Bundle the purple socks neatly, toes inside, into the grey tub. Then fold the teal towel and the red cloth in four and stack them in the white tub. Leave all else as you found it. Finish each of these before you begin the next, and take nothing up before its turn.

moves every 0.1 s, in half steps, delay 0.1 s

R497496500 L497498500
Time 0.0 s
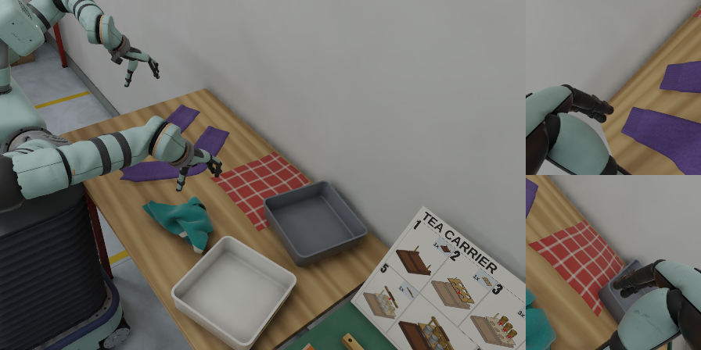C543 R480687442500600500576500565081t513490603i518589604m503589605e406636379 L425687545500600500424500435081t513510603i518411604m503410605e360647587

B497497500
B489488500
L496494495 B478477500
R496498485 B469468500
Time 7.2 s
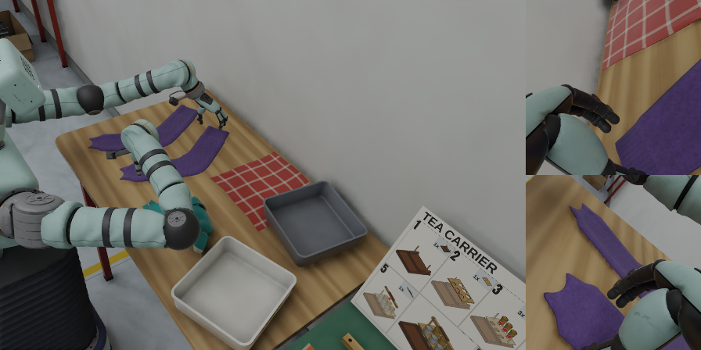C543 R430727493499600500471500596054t513506605i518573605m503573605e473692408 L478727549502599511402500519054t513494605i518427605m504427606e386703537

R486548522 L504546508
R492532507 L497532500
R496516499 L494516498
hold
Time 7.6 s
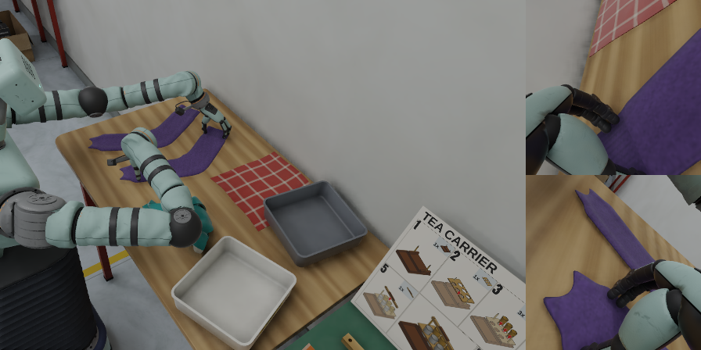C543 R427737498500600500471500596054t513506605i518572605m503573605e473699414 L481737552502599510402500519054t513494605i518428605m503427606e388703534

Rm500501501 Lm500500499
Rt501499500i500501500 Li501500500
Rt501502500i500497500m500498501 Lt500498500i501503500m500503500
Rt501504500i500495500m500495500 Lt500496500i501505500m500505500
R500506500 Li501506500
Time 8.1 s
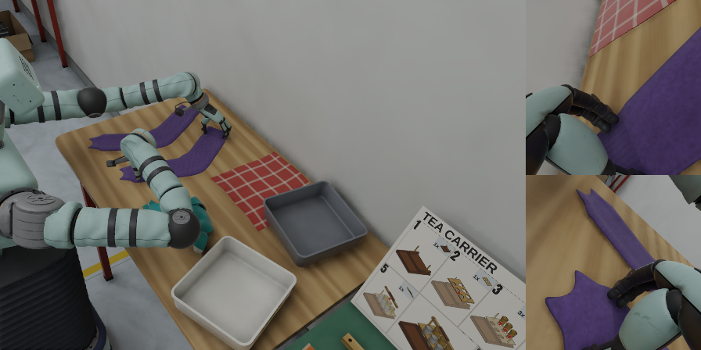C543 R427737498500600501471499596054t512506605i518572605m503572605e473700414 L481737551502599510402500519053t512494605i517427605m503429605e388703534

Rt501504500i500495500m500495500 Lm500505500
Ri500495500m500495500 Lt501496500i500506500m500505500
Rt501505500i500495500 Lt501496500i500506500m500505500
Ri500495500m500495500 Lt501496500m500505500
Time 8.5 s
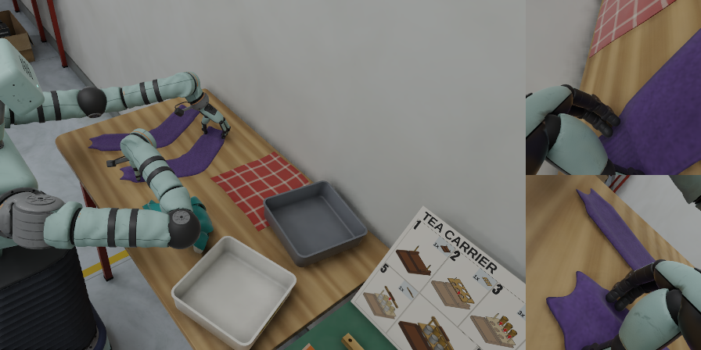C543 R427737498500600501471500596048t512507605i518567605m503567605e473700414 L481737551502599510402500519047t512492605i518431605m504435605e388703534

Ri500495500 Lt501495500i500505500m500505500
Rt500505500i500495500m500496501 Li500505500m500505500
Rt500505500i500495500m500496501 Lt501495500m500505500
Rt500505500i500495500m500496500 Lt501495500i500505500m500505500
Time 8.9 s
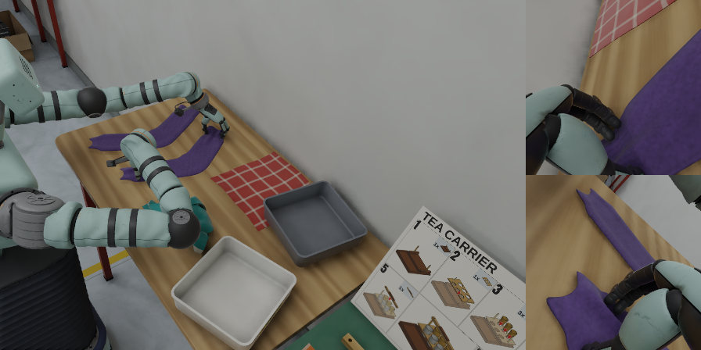C543 R427737498500600501471500596042t512509604i517564605m503563605e473700414 L481737551502599510402500519041t512490605i517434605m504439605e388703534

Rt501505500i500495500m500495500 Lt500495500m500505500
Rt501505500i500495500m500495500 Lt500495500i500504500m500505500
Rt501506500i500495500m500496500 Lt500495500i500504500m500505500
Ri500495500m500496500 Lt501495500m500505500
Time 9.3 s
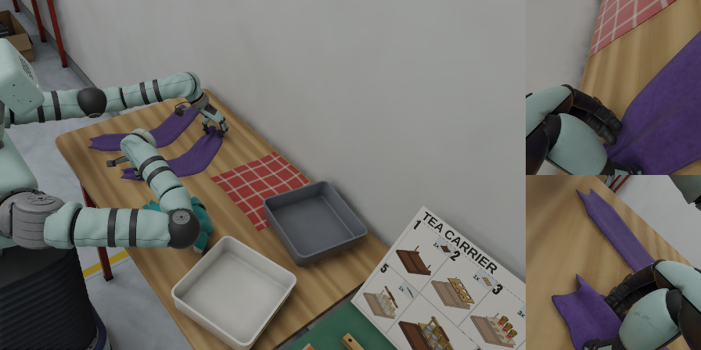C543 R427737498500600501471499596034t512512604i517559605m503558605e473700414 L481737551502599510402500519033t512487605i517438605m504445605e388703534

Rt500506500i500494500m500496500 Lt501494500i501504501m500505500
Rt500506500i500494500m500496500 Lt501494500m500506500
Rt500506500i500494500m500496500 Lt501494500i501504501m500506500
Rt500506500i500494500m500496500 Lt500494500i500506500m500506500
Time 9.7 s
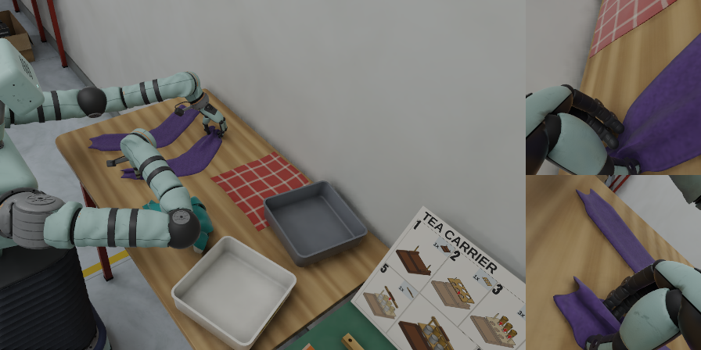C543 R427737498500600501471499596025t512516605i517553606m503553605e473700414 L481737551502599510402500519024t512482605i517441606m504450606e388703533

Rt501506500i500494500m500496500 L494508501t500494500i500507500m500506500
Rt501507499i500493499m500495500 Lt500494499m500506499
Rt500507499i500499499m500495500 Lt500494499i500501499m500507499
R500502500t500506500m500495500 L494504501t500494500
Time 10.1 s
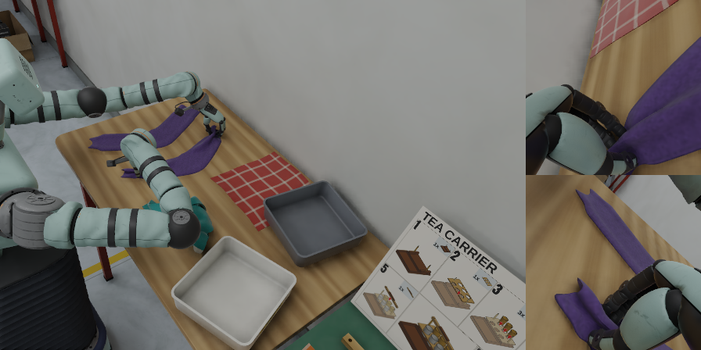C543 R427737498500600501471499596012t513522604i517546606m503548605e473700414 L481737551503599510402501519010t513475604i517446606m504458606e388703533

R498478499m500496500 L493480502
R497452500t500505500m500496500 L492452501t500495500
R492434504t500506500m500495500 L490432497t500494499i500499500
R484426505t500506500i500501500m500495500 L484426495503500500500t500493499
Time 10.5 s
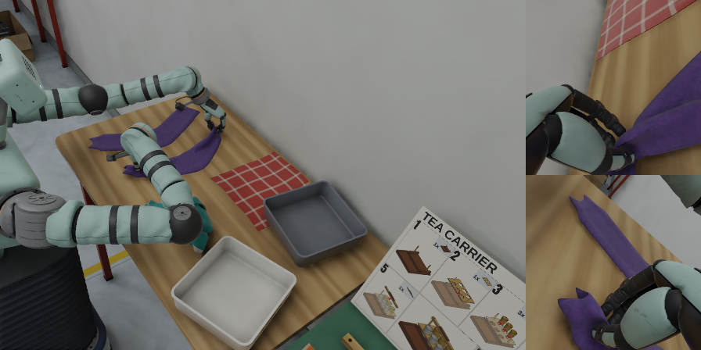C543 R427731499500600500471500596005t513528605i517548605m503543605e473696415 L481731552502599510402500519006t513472605i517446605m504460606e388701534

R473418513t500505500m500496500 L475420497508504499500
R465414521t500506499 L470414500512506497500t499493500
R463420523t500507499i500501500m500497499 L470422503512506497500t499496499
R469434519t500508499 L473436503511506498500t500491497i500504499m500506497
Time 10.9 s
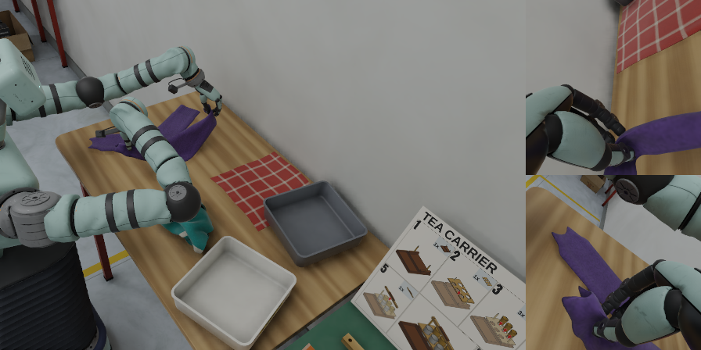C543 R422713502500600500471500596001t513531605i517549605m503541607e472684421 L477713552504598517402500522005t513469606i517445605m503458607e387697537

R482460511t500505499 L484462498t500486494i500508498m501508496
Rt501509497i500495499m501495497 L492486497t500485494i500508498m501508496
Rt501513495i500492498m501493496
Rt501515494i500491497m501492496
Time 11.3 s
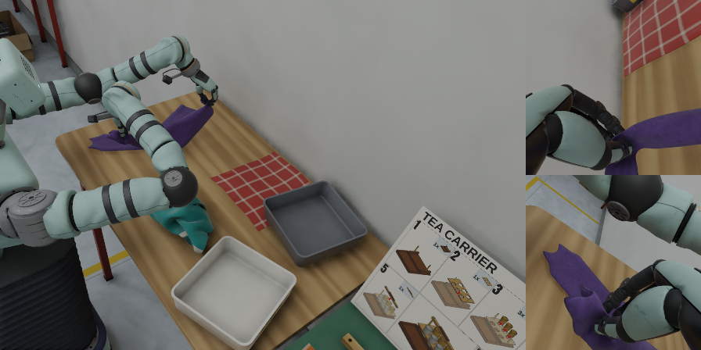C543 R418707504500600500471500596000t513533605i518548605m503541607e470678426 L475707552505598521403500524000t515465604i518450604m504458607e386694539

hold
hold
R496498499 L494496498t499489496
L492496497
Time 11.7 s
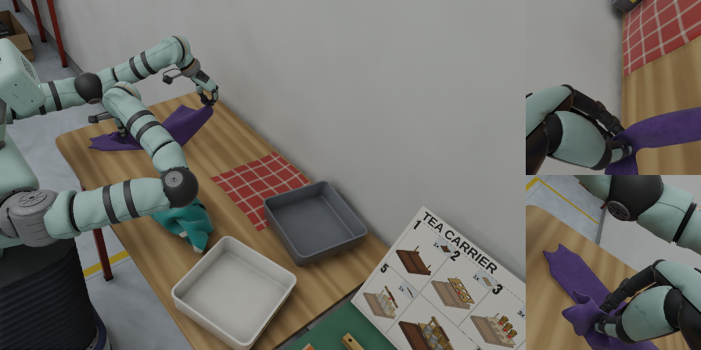C543 R419707504500600500471500596000t514534605i518547605m502539606e470678425 L475707552505598520403500524000t515465604i518450604m503458607e386694539

L492498497
hold
hold
hold
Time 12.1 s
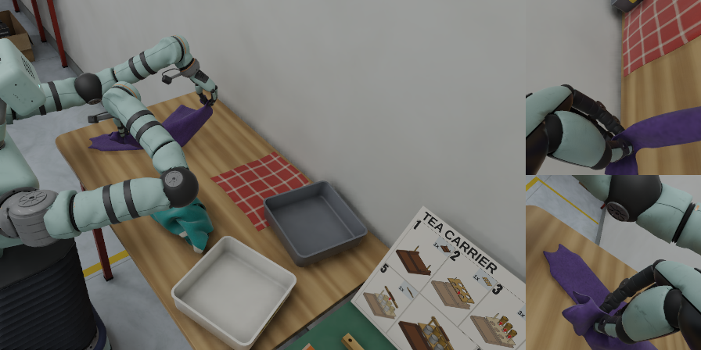C543 R418707504500600500471500596000t514534605i518547605m502539606e470678426 L474706552505598520403500523000t515465604i518450604m503458607e385695539

hold
hold
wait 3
R485514517 L484512515
R470532535 L472530534
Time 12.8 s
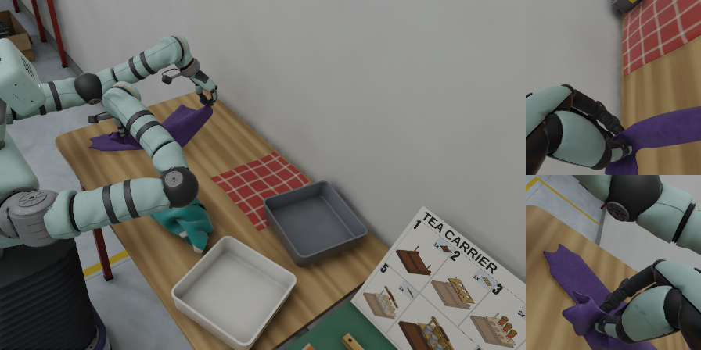C543 R418707505500600500471500596000t514534605i518547605m502539606e470678426 L474707552505598521403500524000t515465604i518450604m503458607e385695539

R461540546 L464540546494502501500
R457542548 L459542549492504501500
R456544547 L457544548492506501500
R456546547 L456544547490506503500
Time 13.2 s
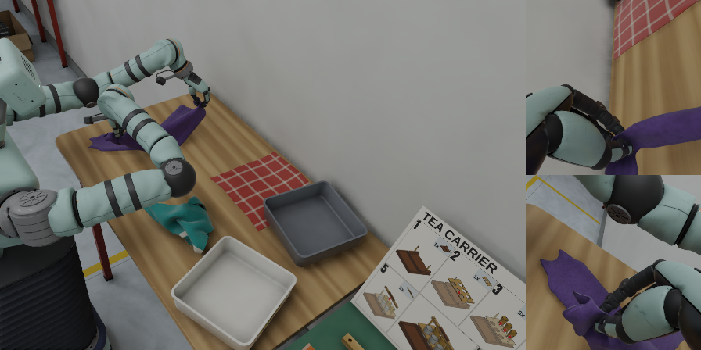C543 R410717515500600499471501596000t514534605i518547605m502539606e467682437 L466716563505598517403500526000t515465604i518450604m503458607e380703546

R456546547 L456544547492506504500
R456544547500502500500 L456546547492506504500
R460544545 L458544546490506503500
R463542540503502500500 L462540542492504501500
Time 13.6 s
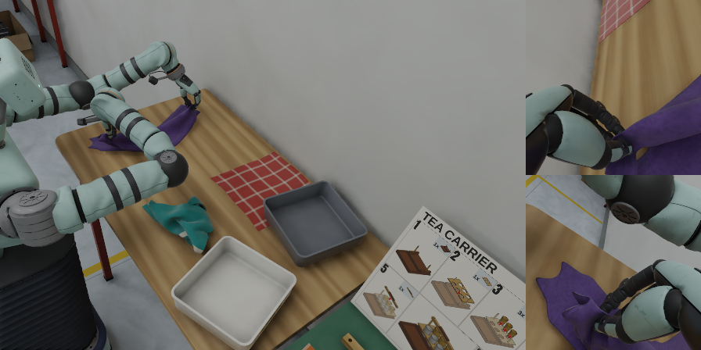C543 R401727526500600499471501596000t514534605i518547605m502539606e461688450 L457727573503599510405500530000t515465604i518450604m503458607e373710551

R471538529 L473536527496502502500
R483530517 L481530516
R491516506 L489514505
hold
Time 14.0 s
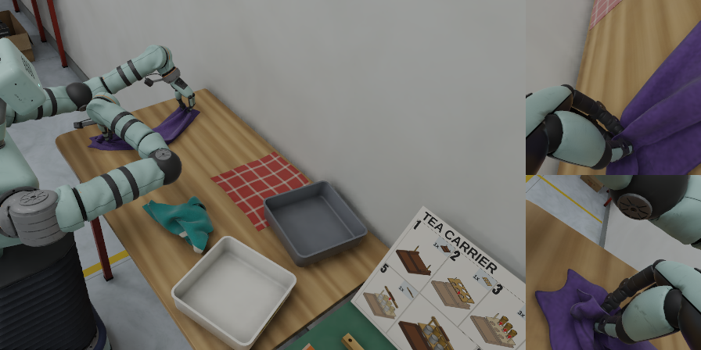C543 R396735532500600500472501596000t514534605i518547605m502539606e456694458 L452735580502600507405500532000t515465604i518450604m503459607e369714554

R500498497
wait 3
L500496497
R502496497 L501496496
hold
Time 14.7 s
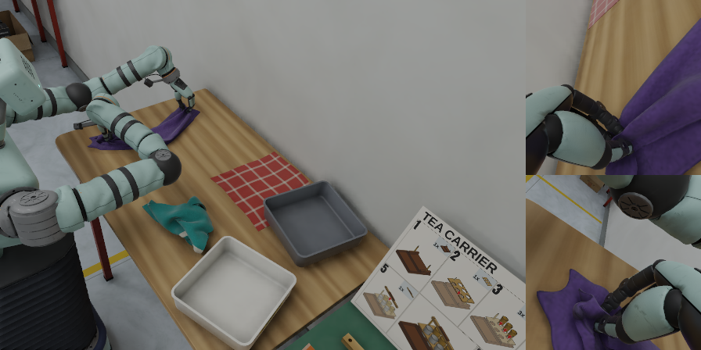C543 R396736532500600500472500596000t514534605i518547605m502539606e455695458 L452735580502600507405500532000t515465604i518450604m504459607e369714554

R500498497
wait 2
Rt500510496i499496498m501498498 Lt498492497i500502500m500505497
Rt499496500i499507501m500511501 Lt498505500i500494501m499492499
Rt499480500i500519501m500527501 Lt497519500i500485501m500481499
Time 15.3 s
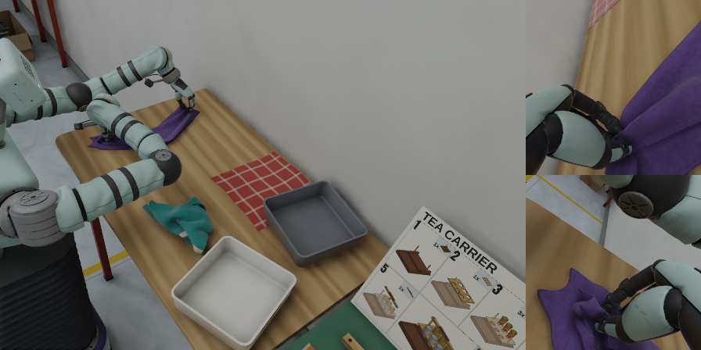C543 R396736532500600500472500596000t514534605i518547605m502539606e456695458 L452735579502600507405500532000t515465604i518450604m503459607e369714553

Rt499474500i500522500m500526500 Lt497525501i500483501m501479500
Rm501517499 Lt498521500m501485499
Rm501510498 Lt500511500m500489499
Ri500503500
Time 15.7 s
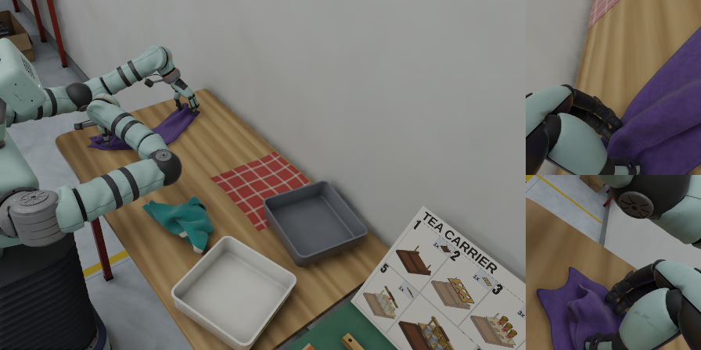C543 R396736532500600500472500596037t513516605i518566605m502564606e456695458 L452735579502600507405500532033t513483605i518435605m503440606e369714553

Rt500498500
hold
hold
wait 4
R500492497 L498492496
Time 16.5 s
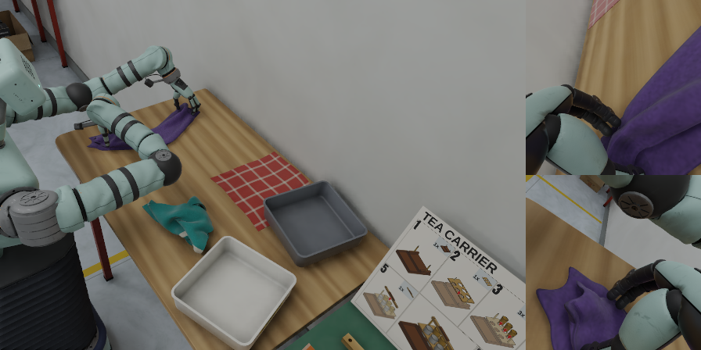C543 R396736532500600500472500596050t513508605i518571605m503571605e456695458 L452735579502600507405500532045t513490605i518432605m503432605e369714553

R500486497 L498484496
R498474496 L498474496
R497462498 L498466496
R497466498500514500500 L485456497
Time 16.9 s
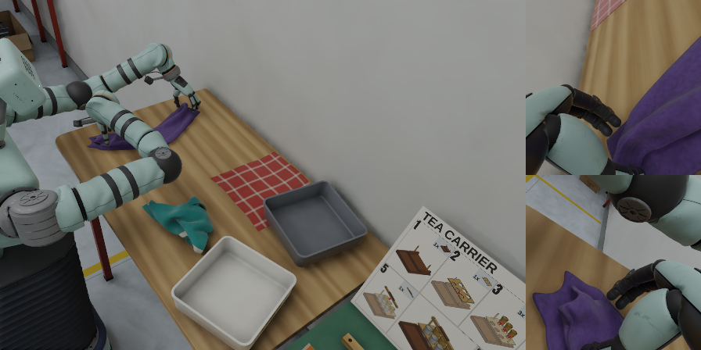C543 R396732531500600500472500596050t513508605i518571605m503571605e456693458 L452732579502600507405500532045t513490605i518432605m503432605e370712554

R497480498500536500500 L464448496497502500500
R497492498500552500500e484472515 L440448493497504500500e461502529
R497496498500558500500 L419454492497504500500
R497496498501558498500 L406460493496504502500
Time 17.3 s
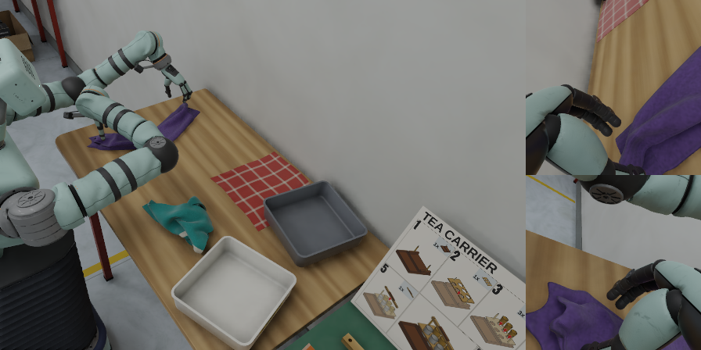C543 R396729531500600500501500600050t513508605i518571605m503571605e453686460 L443721579502600506406500533045t513490605i518432605m503432605e365711558

R495496496500556500500 L402462492495506504500
R497498498500558500500 L402462492495506504500
R498500496500558500500 L404462492493504502500
R498500496501558498500 L404462492493504502500
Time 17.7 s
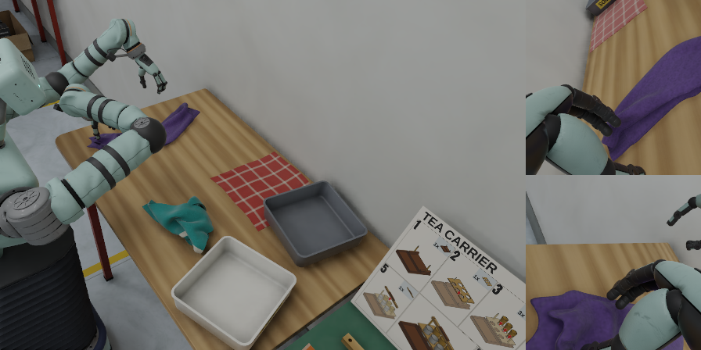C543 R395729531500600500544500590050t513508605i518571605m503571605e446676465 L422714577502600504407500536045t513490605i518432605m503432605e348714566

R497500498501558498500 L404462492495506504500
R495508496500550500500 L413464493
R496526495500534500500 L430470494496504502500e448486509
R498536496500518500500 L456480495
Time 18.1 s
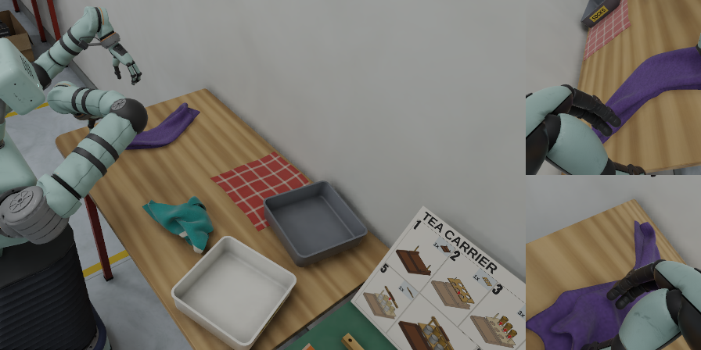C543 R394731531500600500575500566050t513508605i518571605m503571605e434667470 L402706576501600502408500539045t513490605i518432605m503432605e331710571

R500534497 L482490497
R500522497
R498508496
R498506496
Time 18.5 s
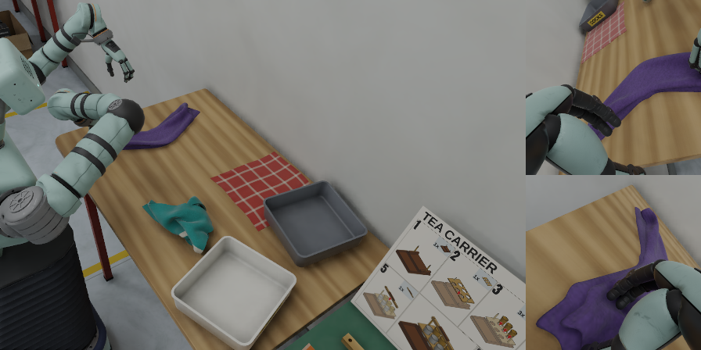C543 R394737531501600500579499562050t513508605i518571605m503571604e431669473 L399705576500600501408500540045t513490605i518432605m503432605e326709572

Rm500500501
hold
hold
Rm501500501
Ri500499501 L501496498
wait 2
Ri500499500
Rm500500501
Rt500503500m500497501
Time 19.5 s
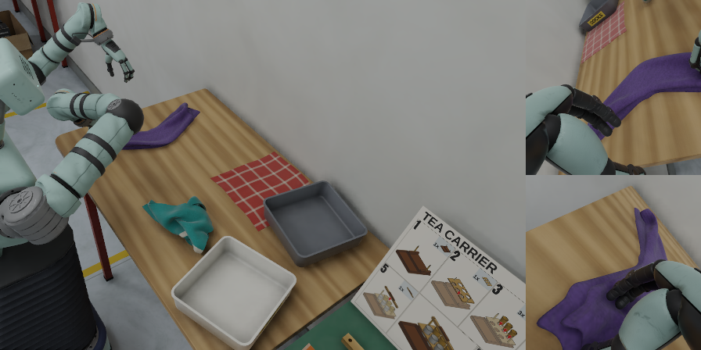C543 R394737531501600501579499562050t513508605i518571606m504571605e431669473 L399705576500600500408500540045t513490605i518432605m503432605e326709572

Rt500505500i500496500m500495500
hold
Rt500505500i500496500m500495500
Ri500496500m500495500
Rt500504500i500495500
Rt500504500i500495500m500495500
